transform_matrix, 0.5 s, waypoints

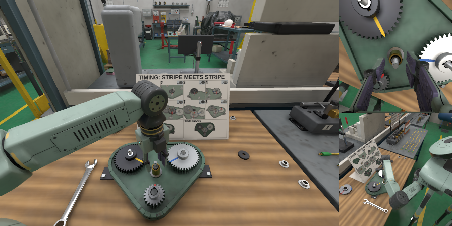R 524 132 75, 0 0 -100, 75 -67 0, 43. Base. Camera 242 20 484, 80 18 -57, 22 -98 0
matrix: 0.666 0.746 0.000 0.524 0.746 -0.666 -0.001 0.132 -0.001 0.001 -1.000 0.075; gripper: 0.043
base: 0.000 0.000 0.000

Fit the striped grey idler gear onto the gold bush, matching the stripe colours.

matrix: 0.673 0.739 -0.003 0.565 0.739 -0.673 -0.003 0.192 -0.004 0.000 -1.000 0.112; gripper: 0.049
